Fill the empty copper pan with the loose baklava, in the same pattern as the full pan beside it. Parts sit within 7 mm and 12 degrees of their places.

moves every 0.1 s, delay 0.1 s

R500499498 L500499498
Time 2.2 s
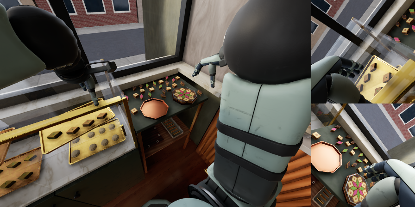C544 R548566350500600499449501586081t513490603i518589604m503590605r489590602e530511278 L445565324500600500551500414081t513510603i518411604m503411605r489410602e439516237 E470543

R500496498 L499497498
R499490498e500491501 L499490498e500492501
R499482498e499483501 L500482498e500483501
R499475498e500478501 L500475498e501478501
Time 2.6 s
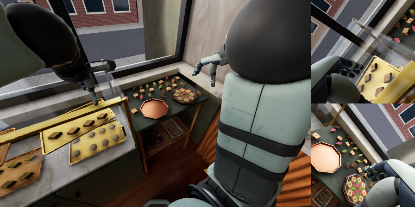C544 R548566350500600499449501586081t513490603i518589604m503590605r489590602e530512277 L445565324500600500551500414081t513510603i518411604m503411605r489410602e439517237 E470543

R500473498e501478500 L499474498e502479501
R500475498e501478500 L499476498e501479501
R500478499e500479501 L500478498e500479501
R499480499e499479502 L500480499e499480502
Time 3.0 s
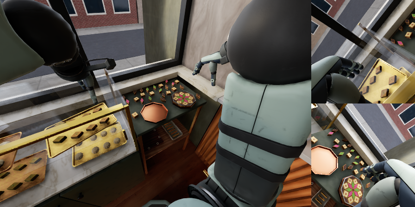C544 R548565350500600499449501586081t513490603i518589604m503590605r489590602e530512277 L445564324500600500551500414081t513510603i518411604m503411605r489410602e440517237 E470543

R499485498e497481503 L499486499e497481502
L499494498
hold
hold
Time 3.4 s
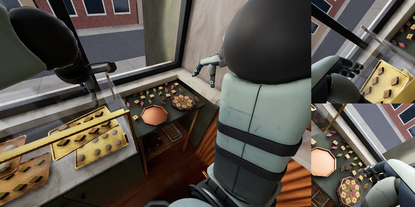C544 R548567350500600499449501586081t513490603i518589604m503590605r489590602e530511278 L445566324500600500551500414081t513510603i518411604m503411605r489410602e439516238 E470543

hold
hold
R500499498 E500504
E500521
E500544
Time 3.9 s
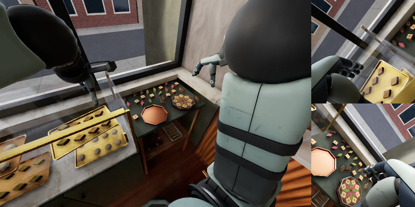C544 R548566350500600499449501586081t513490603i518589604m503590605r489590602e530511278 L445565324500600500551500414081t513510603i518411604m503411605r489410602e439516237 E470544

E501559
E501554
hold
hold
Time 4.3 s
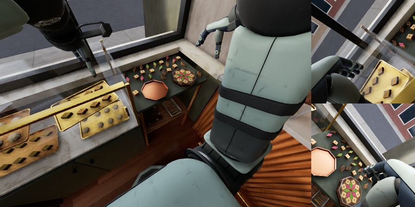C556 R549562351500600499449501586081t513490603i518589604m503590605r489590602e530506280 L446561326500600500550500414081t513510603i518411604m503411605r489410602e439511239 E470556

hold
hold
hold
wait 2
L492500492
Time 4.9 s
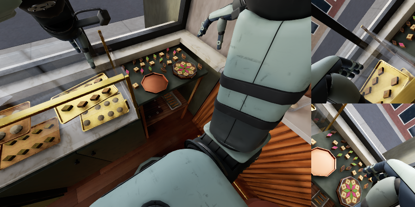C558 R549561352500600499449501586081t513490603i518589604m503590605r489590602e530506280 L446560327500600500550500414081t513510603i518411604m503411605r489410602e439510240 E470558

L483499485
L470498476
L460499469
L455499464
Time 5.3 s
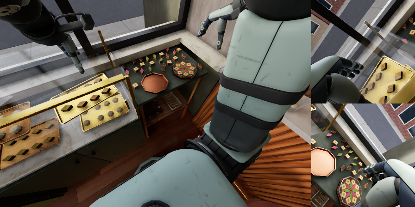C558 R549561352500600499449501586081t513490603i518589604m503590605r489590602e529506280 L437560320500600500550500414081t513510603i518411604m503411605r489410602e433509234 E470558

L454499463
L456499465
L460499469e472509470
L470499476e479508478
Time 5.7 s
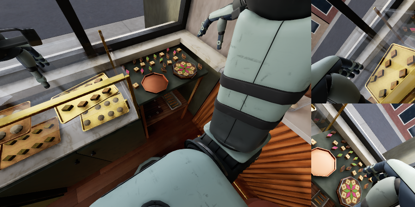C558 R549561352500600499449501586081t513490603i518589604m503590605r489590602e530506281 L419560306501600501550500414081t513510603i518411604m503411605r489410602e419510220 E470558

L481499484e487505486
L491499491
hold
hold
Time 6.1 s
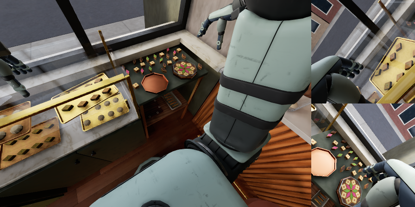C558 R549561352500600499449501586081t513490603i518589604m503590605r489590602e530506281 L411560300501600500550500414081t513510603i518411604m503411605r489410602e413513212 E470558

hold
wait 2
L500499498
hold
L500499498
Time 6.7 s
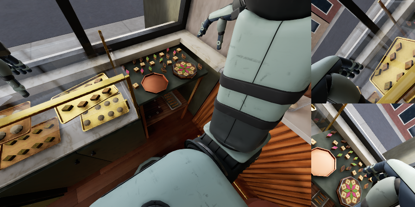C558 R549561352500600499449501586081t513490603i518589604m503590605r489590602e530506281 L411560300500600500550500414081t513510603i518411604m503411605r489410602e413513212 E470558

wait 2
B500498501
B502492506
B504483512
B506473519
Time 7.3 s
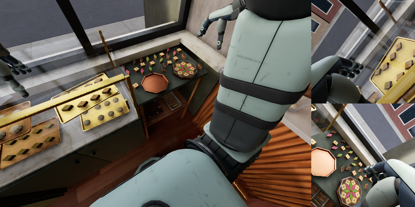C558 R549561352500600499449501586081t513490603i518589604m503590605r489590602e531506281 L411560300501600500550500414081t513510603i518411604m503411605r489410602e414513213 E470558

B508464524
B510456530
B512450534
B514445538
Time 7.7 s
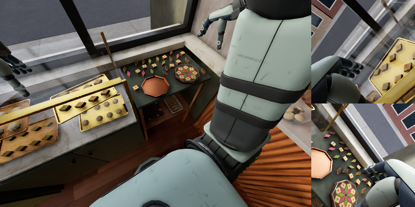C558 R549561352500600499449501586081t513490603i518589604m503590605r489590602e531506282 L412560301501600500550500414081t513510603i518411604m503411605r489410602e414513213 E470558

B515441541
B515438543
B515436544
B516437544
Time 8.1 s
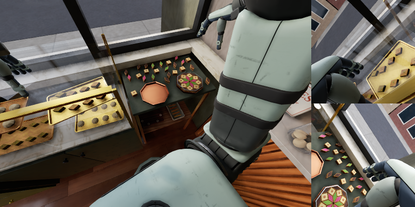C558 R549561352500600499449501586081t513490603i518589604m503590605r489590602e530506281 L411560300501600500550500414081t513510603i518411604m503411605r489410602e413513213 E470558

B516439543
B515441541
B513445538
B511451534
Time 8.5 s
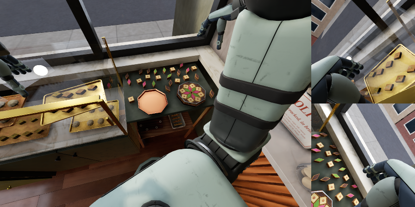C558 R548561352500600499449501586081t513490603i518589604m503590605r489590602e529506280 L411560300500600500550500414081t513510603i518411604m503411605r489410602e412513212 E470558

B510458530
B508466524
B506473519
B504482512
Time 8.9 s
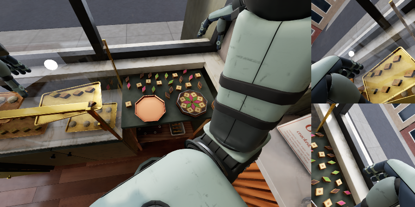C558 R548561352500600499449501586081t513490603i518589604m503590605r489590602e529506280 L411560300500600500550500414081t513510603i518411604m503411605r489410602e412513211 E470558

B502492505
hold
hold
hold
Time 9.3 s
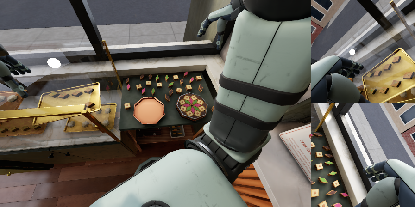C558 R548561351500600499449501586081t513490603i518589604m503590605r489590602e529506279 L411560300500600500550500414081t513510603i518411604m503411605r489410602e412513211 E470558

hold
hold
hold
Rm500497500
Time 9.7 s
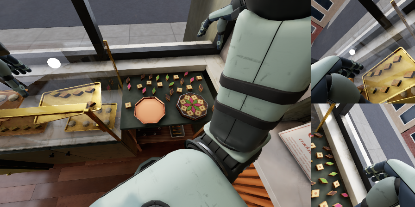C558 R549561352500600499449501586081t513490603i518589604m503590605r489590602e530506281 L411560300501600500550500414081t513510603i518411604m503411605r489410602e413513212 E470558

Ri498500500m500480498r500487501
Ri496500500m501457483r500463494
Ri495500500m502452463r502447471
Rm501469463r502458456
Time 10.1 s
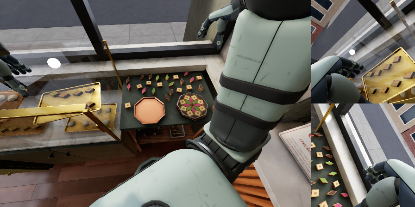C558 R549561352500600499449501586076t513490603i516589604m504569602r489575603e530506280 L411560300500600500550500414081t513510603i518411604m503411605r489410602e413513212 E470558

Rm501488476r502481462
Rr501496481
Rm500499495r500499494
Rt500501500i500499500r500500496
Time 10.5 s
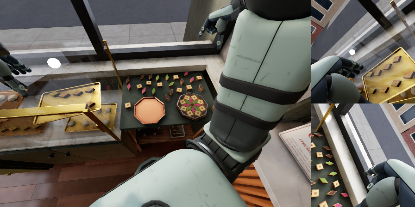C558 R549561352500600499449501586060t513489603i513587604m505537566r491534559e530506280 L411560300500600500550500414081t513510603i518411604m503411605r489410602e413513212 E470558

R499505499500498499500t500504501i500495501m500500497
R498513500501496499500t500507501i500492501
R494525502502494498500t500510501i500492500
R491535505502491497500t500511501i500494499
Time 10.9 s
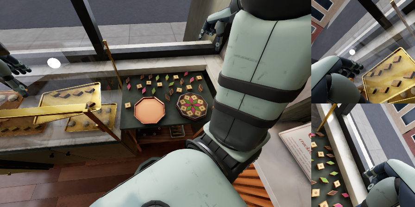C558 R548564352501600499447501585053t513493604i513580606m505537563r491534556e529506282 L411560300500600500550500414081t513510603i518411604m503411605r489410602e413513212 E470558

R485542508502489496500t500511500
R481546511503489496500t500511500i500496499
R476545513503488497500t500510500i500493500
R474542515503488497500t500510500i500490500
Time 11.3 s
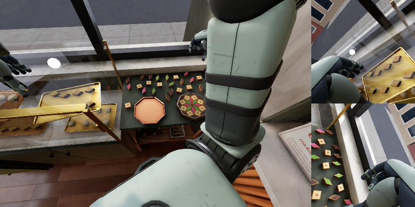C558 R542581356505600503435501576036t513506605i513573606m505537563r491534555e524510290 L411560300500600500550500414081t513510603i518411604m503411605r489410602e413513212 E470558

R471540517504488497500t500501500i500498500e483521526
R468538518504488497500t500497500i500500499e482524525
R465535520504488497500t500499500i500498500
R464532521504488497500t500503500i500495500
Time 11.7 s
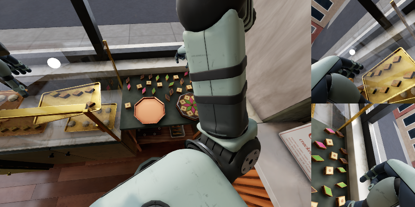C558 R531598363508599509423501564028t513511605i513567605m505537562r491534555e518519300 L411560300500600500550500414081t513510603i518411604m503411605r489410602e413513212 E470558

R463530522505488498500
R462528523505488498500t500501500i500499500
R461527523505489498500t500505499i500495499m500500499r500500499
R461525523504489498500t500502500i500499500m501500500r500499500
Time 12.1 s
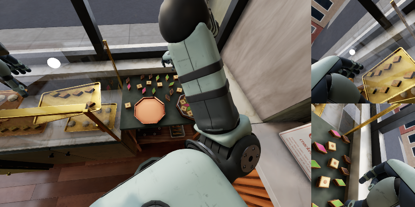C558 R515612373510598516413501549024t513514605i513563606m505537562r491534555e513528308 L411560300500600500550500414081t513510603i518411604m503411605r489410602e413513212 E470558

R460524524504488499500t500504499i500496499m500500499
R460524525505488499500t499500500i500502500m500500501r500500501
R461524525505488499500
R461523524505488499500t500499500
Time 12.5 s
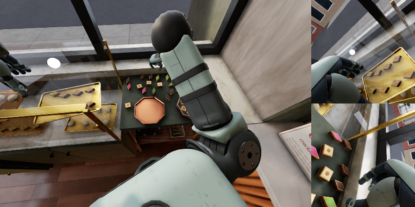C558 R498623384509597523406501534019t513517604i513560605m505537562r491533555e509539314 L411560300500600500550500414081t513510603i518411604m503411605r489410602e413513212 E470558

R463523523505489499500
R464523521505489499500
R471522517506488500500
R479520513506488500500
